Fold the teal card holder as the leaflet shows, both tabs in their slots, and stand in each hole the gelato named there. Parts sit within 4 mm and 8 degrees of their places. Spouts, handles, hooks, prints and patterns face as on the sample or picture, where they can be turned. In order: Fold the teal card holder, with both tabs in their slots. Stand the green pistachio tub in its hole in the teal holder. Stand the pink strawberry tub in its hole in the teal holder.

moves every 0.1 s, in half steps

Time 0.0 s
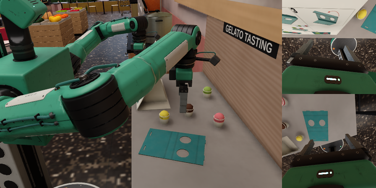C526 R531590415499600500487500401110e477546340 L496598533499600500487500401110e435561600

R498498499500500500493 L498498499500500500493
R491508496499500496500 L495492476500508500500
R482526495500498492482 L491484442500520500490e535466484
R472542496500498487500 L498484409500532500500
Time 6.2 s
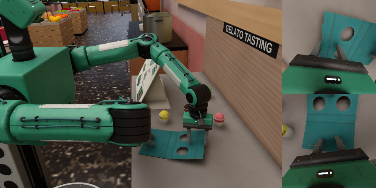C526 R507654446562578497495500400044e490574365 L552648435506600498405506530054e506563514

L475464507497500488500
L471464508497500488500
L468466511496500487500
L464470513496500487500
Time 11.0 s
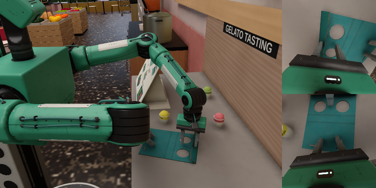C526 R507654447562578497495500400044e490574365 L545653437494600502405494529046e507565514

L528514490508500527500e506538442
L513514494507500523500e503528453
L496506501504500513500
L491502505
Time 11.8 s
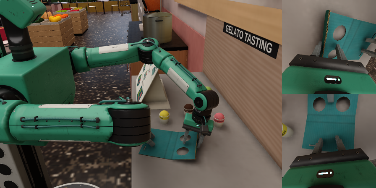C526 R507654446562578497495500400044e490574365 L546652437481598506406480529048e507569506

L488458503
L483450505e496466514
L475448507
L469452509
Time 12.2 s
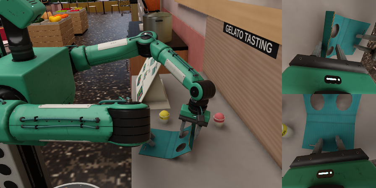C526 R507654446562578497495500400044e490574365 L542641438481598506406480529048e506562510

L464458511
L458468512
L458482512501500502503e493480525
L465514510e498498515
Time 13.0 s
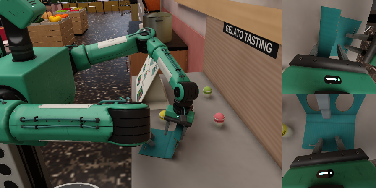C526 R507654446562578497495500400044e490574365 L527646443480598506406479529056e505559519

L467516510501500502511e499502511
L470494511504500513500
R507524494500502500500 L475476507507500525512
R501520498499500490500 L473466508510500535500
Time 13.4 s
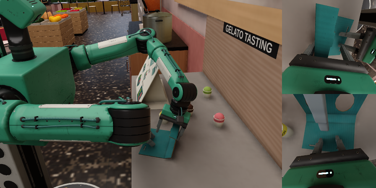C526 R507654446563577496495500400044e490574365 L522644444469595510410467528082e505560520

R495516497500500479500 L471460508511500536500
R493516498498500473500 L469458509510500535500
R493516498498500471500 L467458510510500533488e503502482
R494516500500500477500 L462464511508500529500
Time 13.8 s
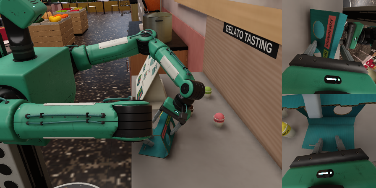C526 R507654447579561496495500400044e491576371 L516635446447584516420445525081e506561518

R496516499499500484500 L458476512509500522465
R490516501 L458498512507500517500
R484514503501500502500 L465516510503500512460
R478512504 L479526506501500504460
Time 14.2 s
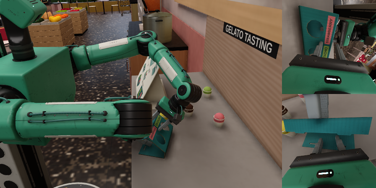C526 R505653447583555495494500400044e491577376 L508636449439577519426437523033e506563519

R476512505 L492528500498500494473e501508502
R478512504 L494528500496500485500e497496511
R478510502501500504486 L492524502493500477500e495490520
R466500497501496504500e500488508 L494518502492500473500e493484525
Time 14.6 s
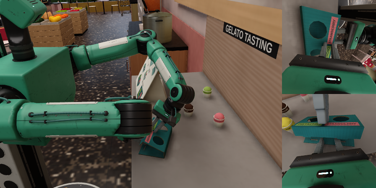C526 R500653448583556496495500400030e491578378 L507641449450585516419447525015e505562522

R451488489499492504479e500456515 L496512501490500474500e492480523
R441472477499484504500e500440492 L494510502490500474500
R442458467500476506500 L494508502492500471500
R465446460500472508500 L492510500494500473500
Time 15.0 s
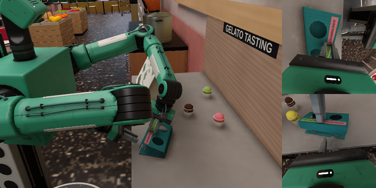C526 R489647443580559507509500400015e490568376 L506643450468594510410466528016e503557527

R495438460500468508500 L494510500492500473500
R536452465498468509500 L494512500493500475500
R564474471498470507500 L496508501494500479500
R558498479497480505500 L498504501497500488500
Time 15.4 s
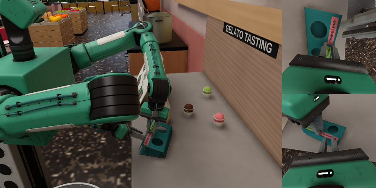C526 R498638436574563524531500405015e483551354 L505644450484599505406484529016e501554531

R535516486 L498502501499500496500
R515526496
R504524499 L501498502499500498524
R498514501 L512490505497500488500
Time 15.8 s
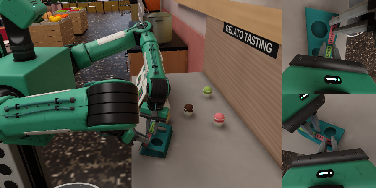C526 R501643435573564525532500405015e483553350 L505644450486599504405486529032e501553532

L523482506494500479540
L527484507494500479530e490480515
L527492507496500485540e493488512
L520502505498500492540e499500502
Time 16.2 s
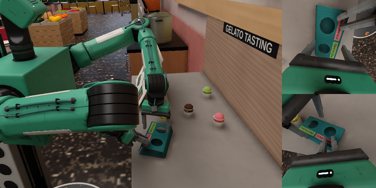C526 R501644435573564525532500405015e483553350 L511642451499600500404499529102e499550535

L513506500
L506504500
hold
hold
hold
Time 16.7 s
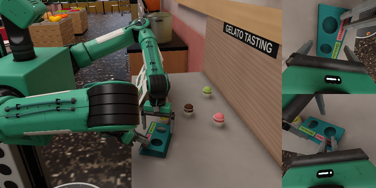C526 R501644435573564525532500405015e483553350 L513643452499600500404499530110e499550535

hold
hold
L496498499
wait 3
L498512501
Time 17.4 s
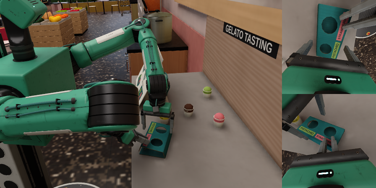C526 R501644435573564525532500405015e483553350 L512643452499600500404499530110e499550535

L498526501
L498540501
L498544501
L498538499
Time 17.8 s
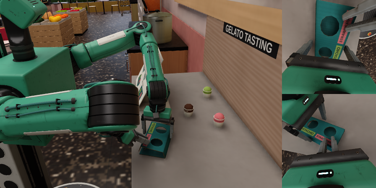C526 R501644435573564525532500405015e483553350 L512651452499600500404499529110e500555534

L498526499499500498490
L496512501
L494504502500500500483
R498502501
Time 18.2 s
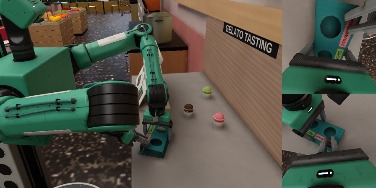C526 R501644435573564525532500405015e483553350 L512654452501600500404501529095e501557534

R500504500
hold
L496502501501500504494
Le502496491
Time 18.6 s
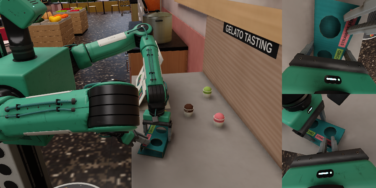C526 R501644435573564525532500405015e483554350 L512654452502600500404502529095e501557534

hold
hold
L498498501500500500500
hold
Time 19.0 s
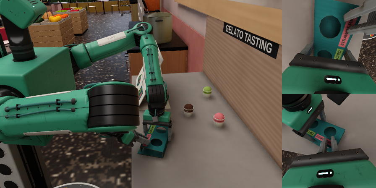C526 R501644435573564525532500405015e483554350 L512654452502600499404502529094e501555533

hold
hold
L498498501501500502510
hold
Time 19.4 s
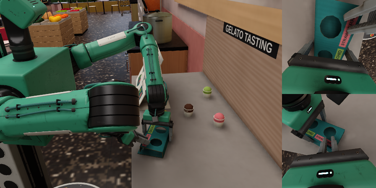C526 R501644435573564525532500405015e483554350 L512654452501600499404502530105e501555533

hold
hold
hold
L499498498500500500491
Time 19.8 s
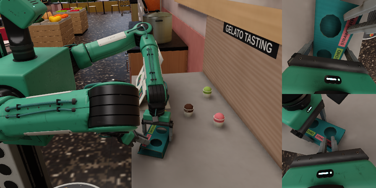C526 R501644435573564525532500405015e483554350 L512654452501600500404501529105e501555533

hold
hold
L498498501500500500497
R498502499
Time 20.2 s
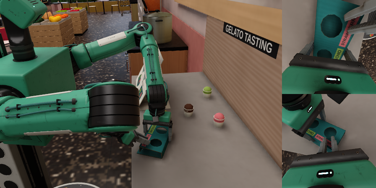C526 R501644435573564525532500405015e483554350 L513654452501600499404501529097e501555533

R498504499
R498508501
R498512501 L498498499500500500500
R498514499
